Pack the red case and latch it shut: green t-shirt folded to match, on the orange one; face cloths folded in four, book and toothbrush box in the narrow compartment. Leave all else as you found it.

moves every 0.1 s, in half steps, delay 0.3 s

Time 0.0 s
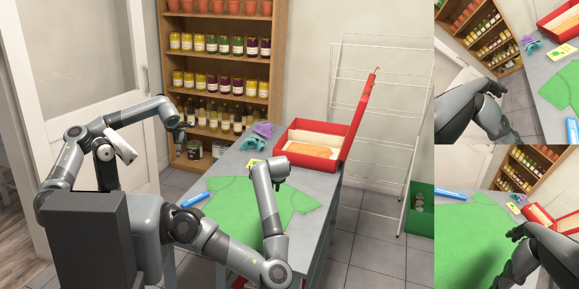C526 R544702547500600501507499600096t517487622i529606624m506607625r482607621e535704448 L455680612501600501493501400096t517513622i529394623m506393625r482393621e369644558

hold
B500500502
B500500508
B500500516
B500500526
R497500502 L496500500 B500500534
B500500541
B500500547
L498500501 B500500553
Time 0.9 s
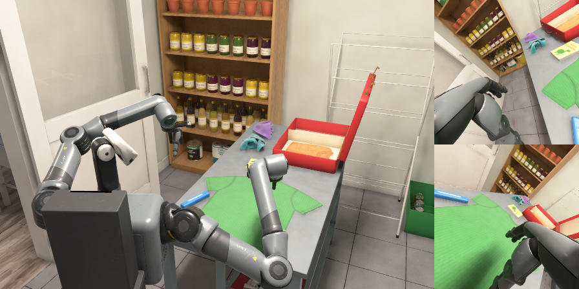C526 R541702552500600501503499600096t517487622i529606624m506607625r482607621e536704453 L449680614500600501497501400096t517513622i529394623m506393625r482393621e365644556

R498498501 B500500559
B500500565
B500500570
L497498499 B500500575
B500500578
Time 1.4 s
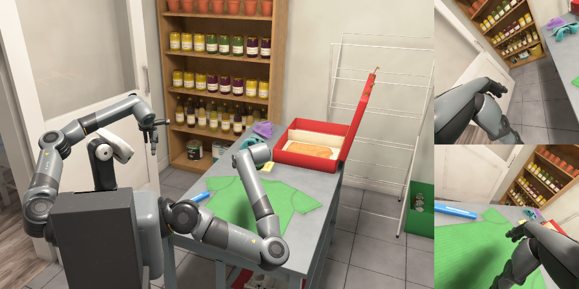C526 R522702573499600501485499599096t517487622i529606624m506607625r482607621e536704475 L421680617500600501515501401096t517513622i529394623m506393625r482393621e349644545

B500500581
L499500498 B500500584
B500500585
B500500586
B500500585
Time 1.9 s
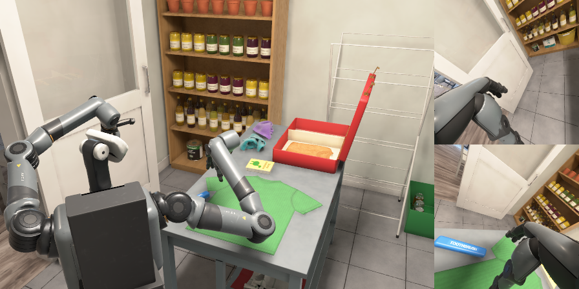C526 R488702598499600500458499591096t517487622i529606624m506607625r482607621e529704508 L379680612500600501542500409096t517513622i529394623m506393625r482393621e330644523

R500500500 B500500584
B500500582
B500500579
B500500576
B500500571
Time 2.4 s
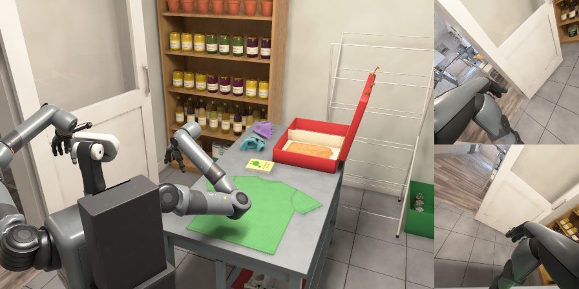C526 R443702614499600500432499573096t517487622i529606624m506607625r482607621e510703540 L335680593500600501568500427096t517513622i529394623m506393625r482393621e316644493

B500500567
B500500561
L503500501 B500500555
R502500499 B500500548
B500500541
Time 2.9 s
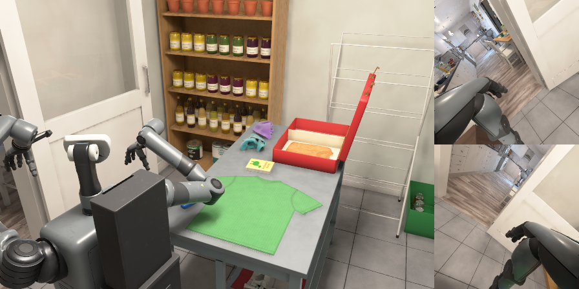C526 R401702615499600500415499552096t517487622i529606624m506607625r482607621e486703563 L303680566500600501585500448096t517513622i529394623m506393625r482393621e312644464

R503500501 L501498502 B500500534
B500500527
B500500519
R503500501 B500500511
L501500502 B501500502
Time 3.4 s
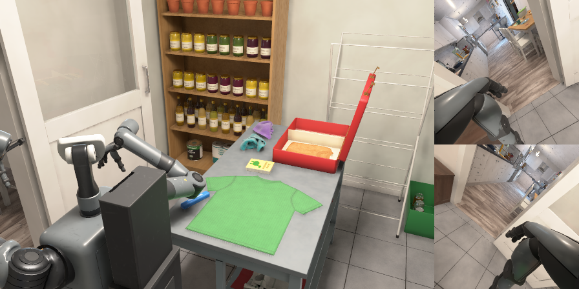C526 R375702610499600500407499536096t517487622i529606623m506607625r482607621e468704573 L287680545500600501593501464096t517513622i529394623m506393625r482393621e313644446

B503500495
L501500502 B507500488
B512500480
B517500474
R501500502 L499502503 B522499468
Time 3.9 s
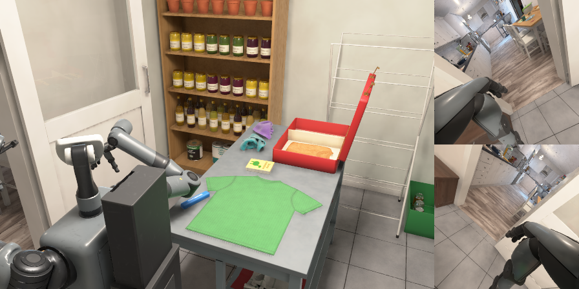C526 R370702609499600500406499533096t517487622i529606623m506607625r482607621e463704575 L284680540500600501594501467096t517513622i529394623m506393625r482393621e314644443

B526499462
B530499456
B533499452
B537498446
B541498440
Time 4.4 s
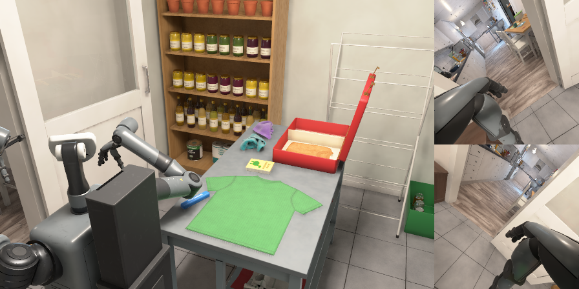C526 R376702617499600500410499543096t517487622i529606623m506607625r482607621e465704573 L284680557500600501590501457096t517513622i529394623m506393625r482393621e303644458

R501502502 L502500503 B544497436
B547497432
B549497429
B552496426
B554496422
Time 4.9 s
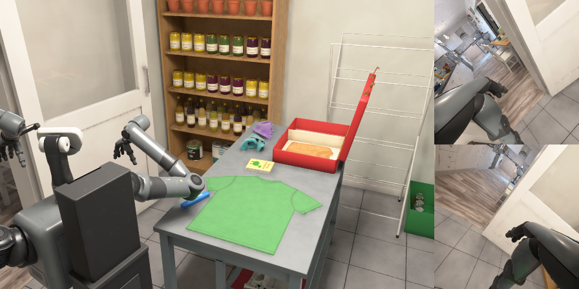C526 R390702630499600500420499560096t517487622i529606623m506607625r482607621e468704569 L287680592500600501580501440096t517513622i529394623m506393625r482393621e286644490

R503500501 B555495419
B557495419
B558495417
B559495418
B559495416
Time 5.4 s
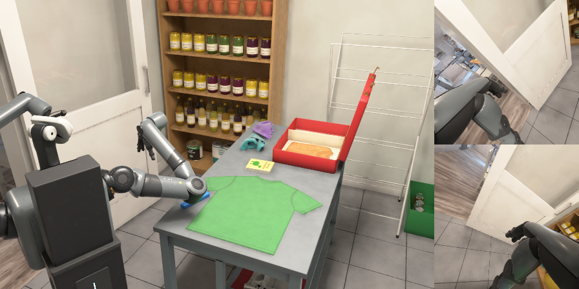C526 R413702644499600500441499581096t517487622i529606623m506607625r482607621e471704563 L303680636500600501559500420096t517513622i529394623m506393625r482393621e273644539

B559495416
L503500501 B558495416
B557495417
B556495419
B555495422
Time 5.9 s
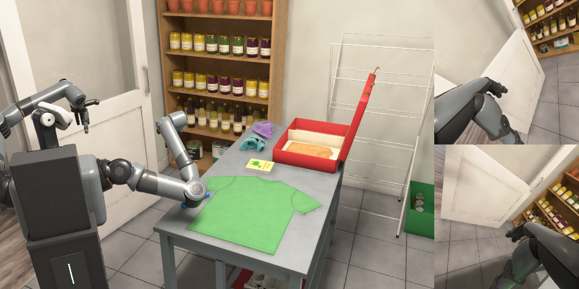C526 R442702651500600501469499595096t517487622i529606623m506607625r482607621e471704556 L335680678500600501531500405096t517513622i529394623m506393625r482393621e276644596

R500500500 B554495424
B551495428
B549496432
B546496437
B543496440
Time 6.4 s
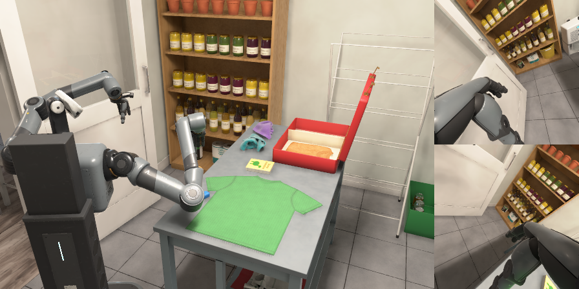C526 R471702649500600501500499600096t517487622i529606623m506607625r482607621e470704549 L378680707500600500500500400096t517513622i529394623m506393625r482393621e296644647

L497500499 B539497444
R500500500 B536497452
B532498459
L497498499 B528498464
B524498471
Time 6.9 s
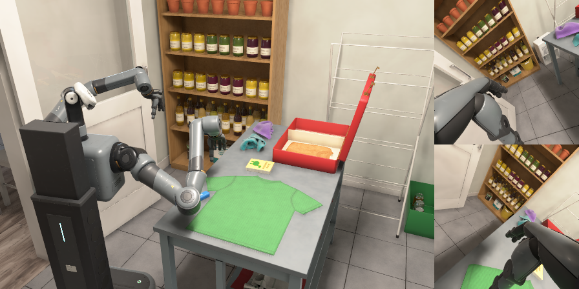C526 R493702640500600501525499597096t517487622i529606623m506607625r482607621e467704544 L418680720500600500475500403096t517513622i529394623m506393625r482393621e323644682

B520499476
B515499483
R497498502 L496498500 B511499488
L496498500 B507499492
B504499497
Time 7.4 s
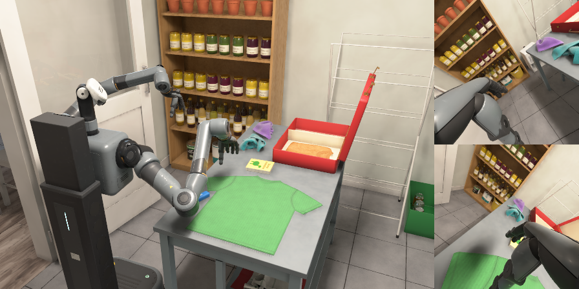C526 R505702633500600501539499592096t517487622i529606623m506607625r482607621e465704542 L442680723500600500461500408096t517513622i529394623m506393625r482393621e343644699

B509499499
B522499499
B537499501
B549500508
B556501511
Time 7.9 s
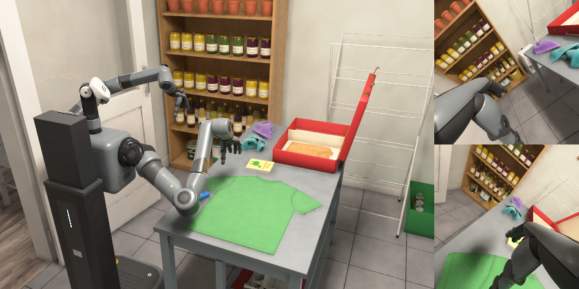C526 R507702633500600501541499591096t517487622i529606623m506607625r482607621e465704543 L447679725501600500459501409096t517513622i529394623m506393625r482393621e347644704

B559501511
B556501509
B550501507
B539502507
B526502506
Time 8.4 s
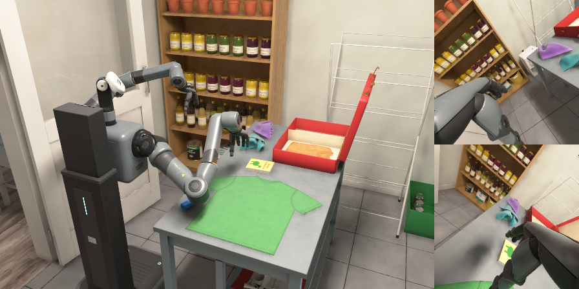C526 R519702655500600501543499591096t517487622i529606623m506607625r482607621e476704565 L459680748501600500458500409096t517513622i529394623m506393625r482393621e360644728

B511502504
R496496493
hold
hold
hold
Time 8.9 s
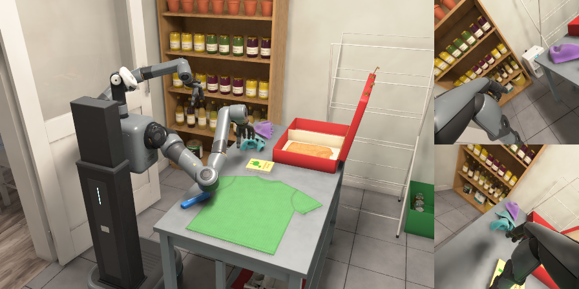C526 R527703674500600500541500591096t517487622i529606623m506607625r482607621e484704584 L466680766500600500459500409096t517513622i529394623m506393625r482393621e366644744

hold
hold
hold
hold
hold
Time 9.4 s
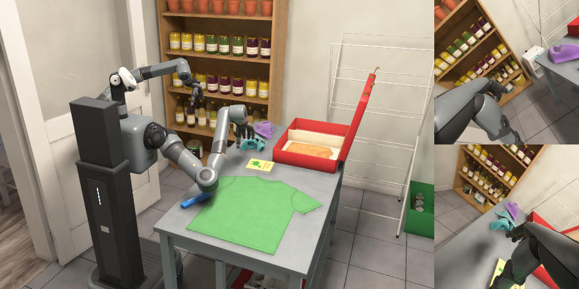C526 R526702673500600501541499591096t517487622i529606623m506607625r482607621e484704583 L465680765501600500459500409096t517513622i529394623m506393625r482393621e366644744

B500500500
B500500497
B500500491
B500500483
B500500475
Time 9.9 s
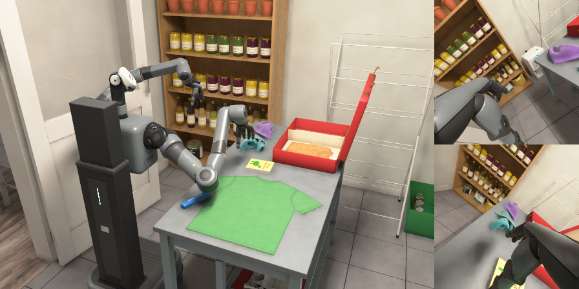C526 R526702673500600501542499591096t517487622i529606623m506607625r482607621e484704583 L466680765501600500459501409096t517513622i529394623m506393625r482393621e366644744

R501500497 B500500468
L501500497 B500500462
B500500456
L502500499 B500500451
R501500497 L502498499 B500500445
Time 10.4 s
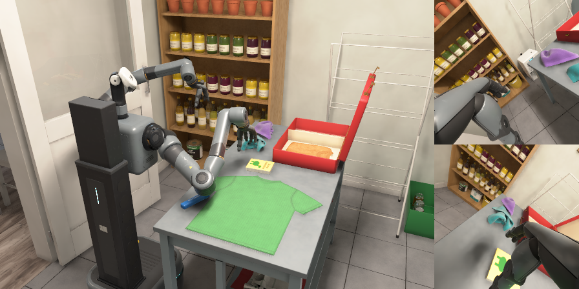C526 R528702662500600501548499588096t517487622i529606623m506607625r482607621e480704576 L474680758501600500453500412096t517513622i529394623m506393625r482393621e373644744

B500500440
B500500435
B501500431
L499500498 B501500427
B500500423
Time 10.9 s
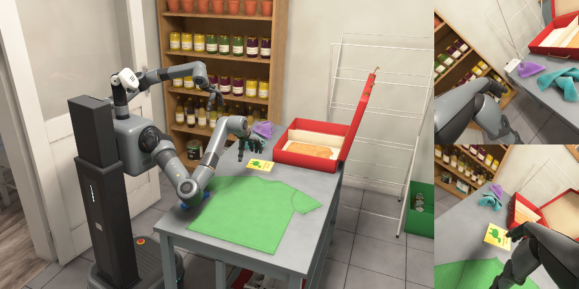C526 R530702633500600501563499577096t517487622i529606623m506607625r482607621e466704558 L495680738501600500437500423096t517513622i529394623m506393625r482393621e393644743

R499500498 B500500419
L499498498 B500500417
B500500415
L500500500 B500500414
B501500414
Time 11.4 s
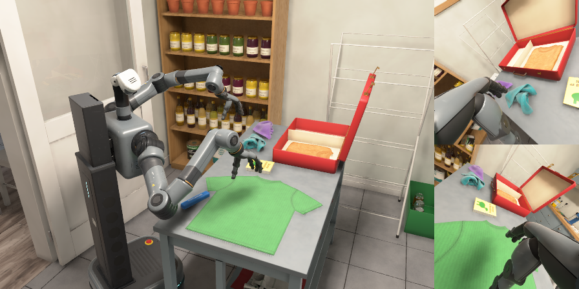C526 R522702592500600501582499557096t517487622i529606623m506607625r482607621e440704537 L517680702501600500418500443096t517513622i529394623m506393625r482393621e421644735

B501500414
L500500500 B500500414
B500500414
B500500416
B501500419
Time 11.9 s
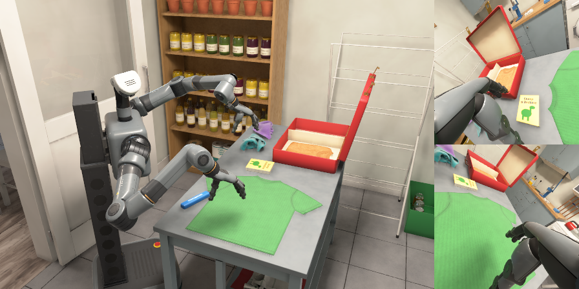C526 R500702549501600501596499529096t517487622i529606623m506607625r482607621e405704523 L530680655501600500404500471096t517513622i529394623m506393625r482393621e449644717

B501500421
B500500425
B500500428
B500500433
B500500438
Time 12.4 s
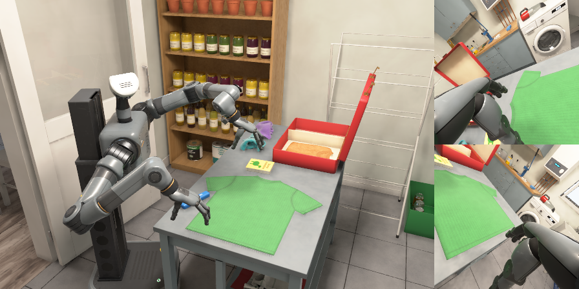C526 R467702517501600500600499498096t517487622i529606623m506607625r482607621e368704520 L528680609500600500400500502096t517513622i529394623m506393625r482393621e469644692

B500500444
R501498502 B501501449
L502500503 B501501455
R503500501 L502500503 B500501460
B500501467
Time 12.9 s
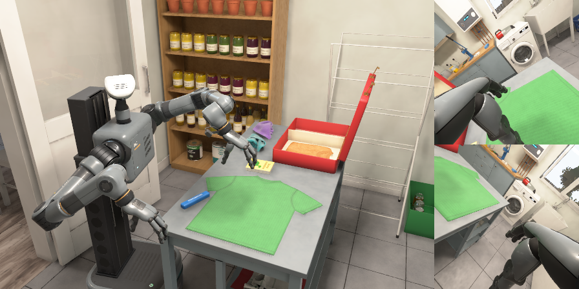C526 R434702499501600500597499474096t517487622i529606623m506607625r482607621e339704526 L515680573500600500403501526096t517513622i529394623m506393625r482393621e479644668

B500501474
R501498502 B500501481
B500501487
R504500502 L502500503
hold
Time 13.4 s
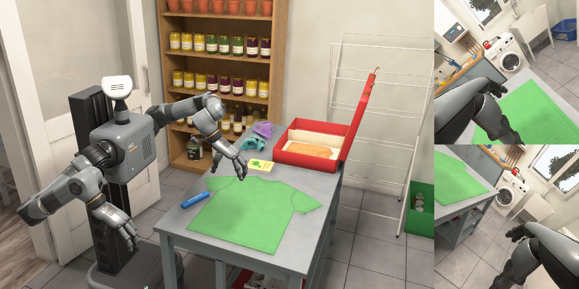C526 R414702492501600500592499461096t517487622i529606623m506607625r482607621e324704533 L505680555500600499408501539096t517513622i529394623m506393625r482393621e482644654

hold
hold
hold
B500500500
R500494500e500494500 L500494500e500494500
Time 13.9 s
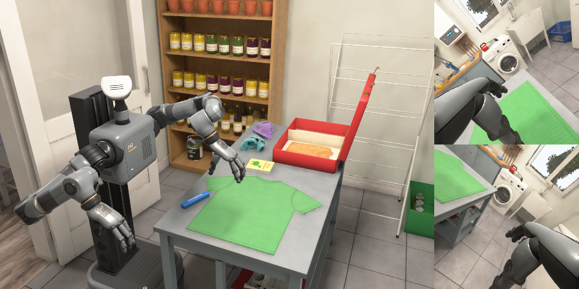C526 R412702492501600500591499458096t517487622i529606623m506607625r482607621e322704534 L503680552500600499409501541096t517513622i529394623m506393625r482393621e482644652

R500480500e500482500 L500480500e500482500
R500466500e500466500 L500466500e500466500
R499454503e502456499 L498454501e500456500
R499444503e502452496 L498444501e497450499
R500446500e502454496 L501446502e497452499
R500456500e502456499 L501456502e500458500
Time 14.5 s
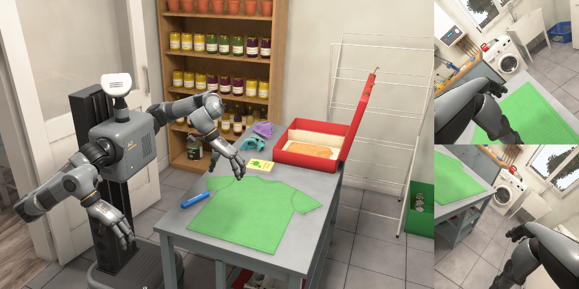C526 R412698491501600500591499459096t517487622i529606623m506607625r482607621e322700534 L503676552500600499409500541096t517513622i529394623m506393625r482393621e482641652

R500460500e500458500 L500460500e500460500
R500462500e500460500 L500462500e500460500
R500460500e500460500 L500462500e500460500
R500460500e500460500 L500460500e500460500
R500462500e498460501 L500462500e500462500
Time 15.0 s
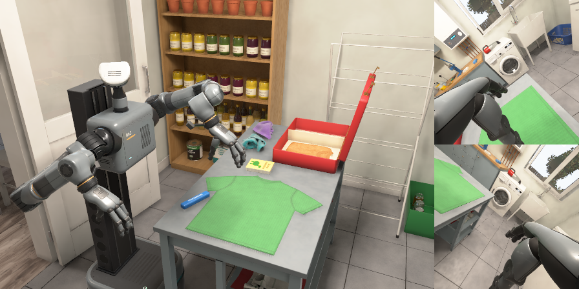C526 R412685492501600500591499459096t517487622i529606623m506607625r482607621e322688533 L503662552500600499409500541096t517513622i529394623m506393625r482393621e482628652

R500470500e498464504 L500470500e503466501
Re497478507 Le504478502
hold
L501500502
R500498500
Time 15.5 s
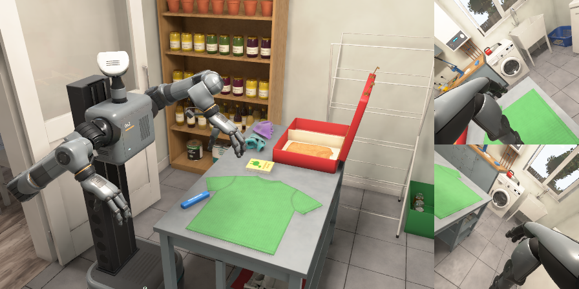C526 R411675492501600500591499458096t517487622i529606623m506607625r482607621e322677533 L503653552500600499409501541096t517513622i529394623m506393625r482393621e482618652

hold
hold
R500492500e500492500 L500492500e499492498
R500476500e500476500 L500476500e499478498
R500460500e502462499 L500460500e500462500
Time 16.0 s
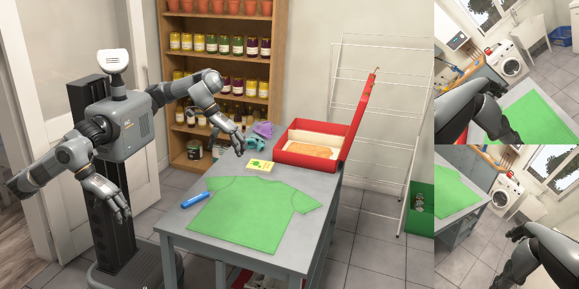C526 R412675492501600500591499458096t517487622i529606623m506607625r482607621e322676534 L503652552500600499409501541096t517513622i529394623m506393625r482393621e483617652

R499452503e502456499 L498452501e500454500
R499454503e500454500 L498454501e500454500
R500464500e498460501 L500464500e500460500
R502480499e498476501 L500480500e500476500
R500494500
